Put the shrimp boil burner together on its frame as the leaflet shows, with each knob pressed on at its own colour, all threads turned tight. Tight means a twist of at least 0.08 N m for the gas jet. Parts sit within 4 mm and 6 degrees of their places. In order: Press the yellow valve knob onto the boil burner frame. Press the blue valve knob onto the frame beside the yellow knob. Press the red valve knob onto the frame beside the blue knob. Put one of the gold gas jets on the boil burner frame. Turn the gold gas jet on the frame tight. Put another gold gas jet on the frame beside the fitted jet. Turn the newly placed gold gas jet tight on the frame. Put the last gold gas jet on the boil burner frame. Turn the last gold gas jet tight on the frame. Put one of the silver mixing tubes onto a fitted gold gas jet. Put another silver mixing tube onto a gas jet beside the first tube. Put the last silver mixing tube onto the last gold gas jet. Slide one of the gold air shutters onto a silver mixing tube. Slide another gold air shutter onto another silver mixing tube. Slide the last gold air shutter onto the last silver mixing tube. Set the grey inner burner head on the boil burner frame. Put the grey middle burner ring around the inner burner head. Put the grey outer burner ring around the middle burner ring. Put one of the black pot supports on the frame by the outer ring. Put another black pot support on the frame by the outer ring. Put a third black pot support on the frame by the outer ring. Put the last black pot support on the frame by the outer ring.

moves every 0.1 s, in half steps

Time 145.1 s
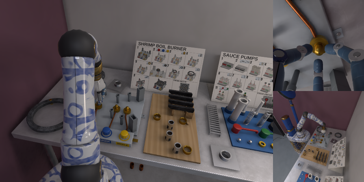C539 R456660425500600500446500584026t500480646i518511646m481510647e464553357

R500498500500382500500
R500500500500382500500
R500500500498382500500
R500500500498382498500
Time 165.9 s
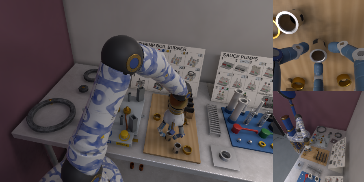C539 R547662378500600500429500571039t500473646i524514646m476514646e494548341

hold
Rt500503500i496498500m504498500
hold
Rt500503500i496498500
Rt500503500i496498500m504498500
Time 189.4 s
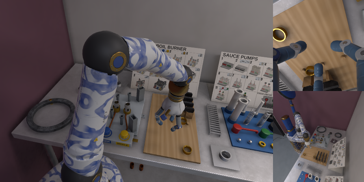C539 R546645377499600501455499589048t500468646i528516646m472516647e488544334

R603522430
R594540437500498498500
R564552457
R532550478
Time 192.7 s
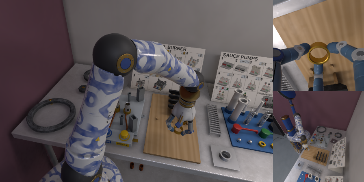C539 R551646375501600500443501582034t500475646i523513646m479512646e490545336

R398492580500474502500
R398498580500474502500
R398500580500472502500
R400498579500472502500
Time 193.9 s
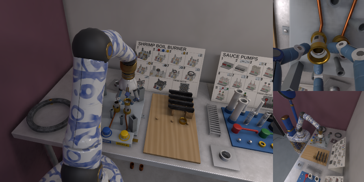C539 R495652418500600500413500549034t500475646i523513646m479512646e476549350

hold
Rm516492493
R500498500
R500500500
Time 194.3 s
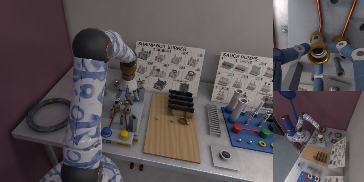C539 R495652418500600500413500549034t500475645i523513646m479512646e476549350

R502506502
R502512502
R502512502
R500516500
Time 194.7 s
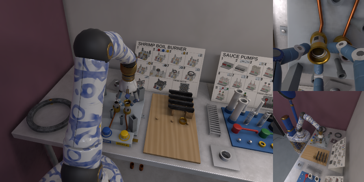C539 R496654419500600500413500549034t500475645i523513646m479512646e476549352

R500522500
R500526500
R500526500
R500528500
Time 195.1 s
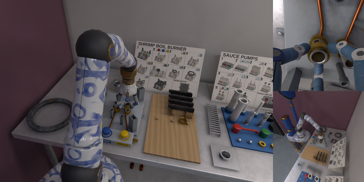C539 R496659419500600500413500549034t500475645i523513646m479512646e477551354

R500528500
R500522500
R500516500i483490492m515491493
R500510500
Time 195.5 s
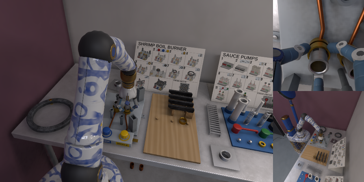C539 R496664419500600500413500549034t500475645i523513646m479512646e477552357

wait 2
Rt500509497i487493494m512493495
Rt500503499i495498499m504498499
Rt500499500i501500500m499500500
Rt500499500i501501500m499501500
Rt500498500i501501500m499501500
Rt500498500i502501500m498501500
Rt500496500i503502500m497502500
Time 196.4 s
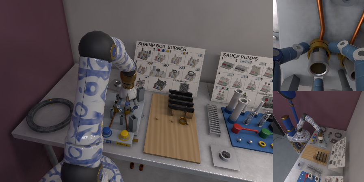C539 R496665419500600500413500549039t500473646i525514646m477514646e477552357

Rt500498500
Rt500498500m496502500
Rt500498500
R500496500
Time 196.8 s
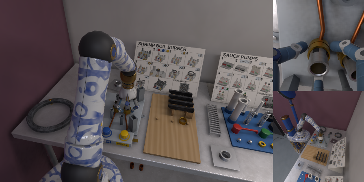C539 R496665419500600500413500549046t500470646i527516646m473516646e477552357

R500476500
R504452498i501501500
R519434494498506500500
R543426491498514500500
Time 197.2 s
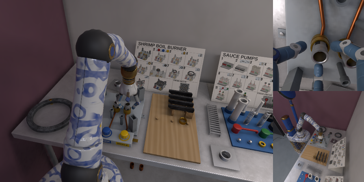C539 R496658419500600500413500549048t500468646i528516646m473516646e477550352

R579446487500530500500
R608472480500548500500
R622490478498560500500
R626498476500566500500t500499500
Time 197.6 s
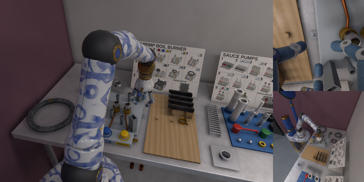C539 R518648415500600500434500575048t500468646i528516646m472516646e483550351

R626500476500572500500
R628500476500574498500
R626502478500572498500
R624504476500568498500
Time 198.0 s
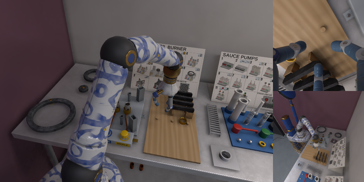C539 R545648410499600500481500598049t500467646i528517646m472516646e493556356

R622514476500560498500
R614526479502550498500e558552530
R579536485502532498500
R544540493500516498500
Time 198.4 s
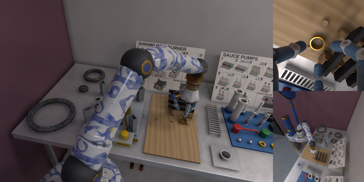C539 R568653406499600500518501598049t500467646i528517646m472516646e504566362

R518526498500506498500
R504510500
hold
hold
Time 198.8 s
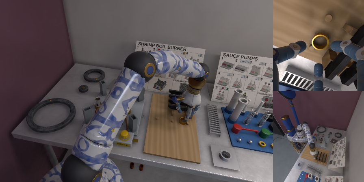C539 R570657405500600499521501598049t500467646i528517646m472516646e506568363

R498516500
R496532500502500500500
R496544500
R496546500
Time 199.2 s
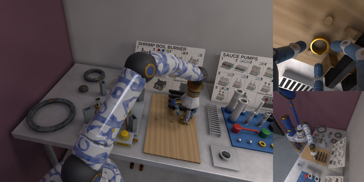C539 R570663405500600500521500598049t500467646i528517646m472516646e507569364

R498538500
R500524500
R500512500t500500501
R498506500i501500501
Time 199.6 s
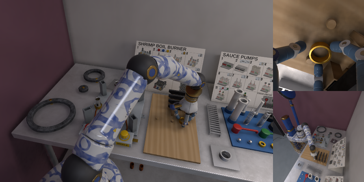C539 R570668405500600500521500598048t500467646i527516646m472516646e508571365

Ri502501501
hold
Rt500503500i499499501m502499501
Rt500509500i496497500m507496500
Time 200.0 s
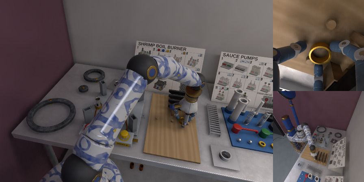C539 R570669405499600501521499598046t500469647i526515647m473516647e508571365

Rt500506500m509495500
Rt500506500i495497500m505497500
Rt500502499i498499499m501499499
Rt500507497i491495496m507496496
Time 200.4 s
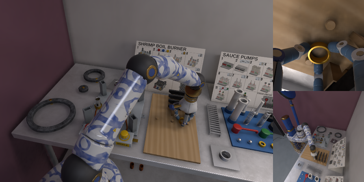C539 R569669405500600500521500598037t500475647i524514647m477513647e508571365

Rt500510496i486492494m513493494
hold
R500494500
R498476500i488493495
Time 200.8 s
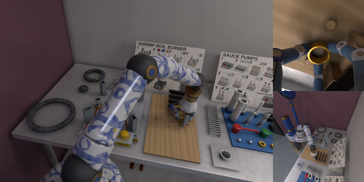C539 R569668405500600500521500598034t500476646i523513646m478512646e508571365

R494450501
R474424505
R449412510
R417426515500498500500t500510496i487493494
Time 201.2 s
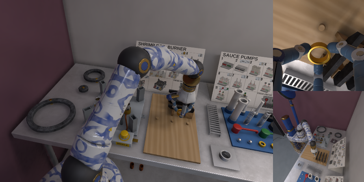C539 R564654406500600501521499598034t500476646i523513646m478512646e502564361

R396450520t500511495i485492493m514493493
R382474521t500513495i483491493m516492493
R376490522498498500500t500513495i483490492m517491492
R376498524
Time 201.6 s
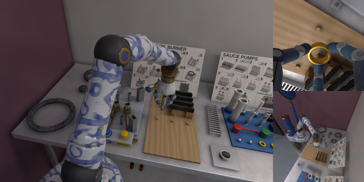C539 R540648411501600501520499598033t500476646i522513646m479512646e487554356

R376500524498498502500
R376500522e446482486
R378500522500498502500
R378500524500496500500
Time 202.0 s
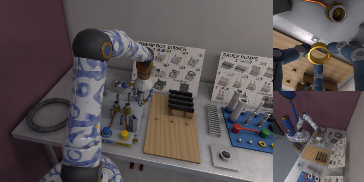C539 R510648416501600500518499598033t500476646i522513646m479512646e475549352

R378500522
R378498522
R378498522500498502500t500510496i485491493m514493494
R378500524t500512495i483490492m516492493
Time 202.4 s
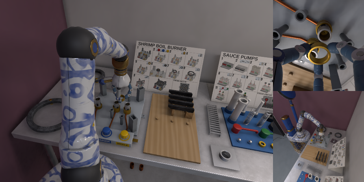C539 R484648421501600500516500599034t500476646i523513646m479512646e467548350

R378500524500498502500t500513495m517492493
R380504521t500511496i484490493m515492494
R389508518t500513495i482489492m517491493
R419518515m517491492
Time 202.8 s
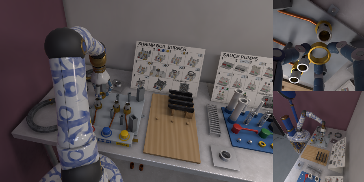C539 R459649425501600500516500599033t500476646i523513646m479512646e459550351

R451524509500498502500t500511496i485491493m514493494
R480518504t500509496i487492494m512494495
R494506501i487493494m511495495
R500500500500500500500
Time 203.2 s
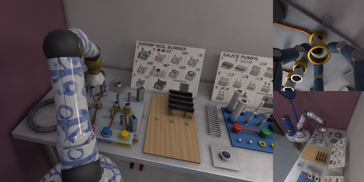C539 R455652426500600500515500599034t500476646i523513646m479512646e457551354

hold
R502500500
R504504496
R505510493
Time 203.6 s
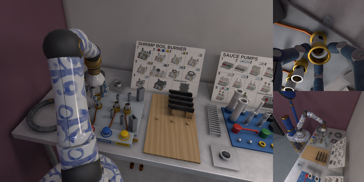C539 R455653425501600500515500599034t500476646i523513646m479513646e457551354

R504512496
R502514498
R502520500
R502524500
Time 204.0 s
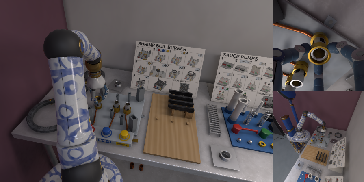C539 R456657425501600499515500599034t500476646i523513646m479513646e456552355

R500526500
R500526500e489508511
R500528500
R500526500
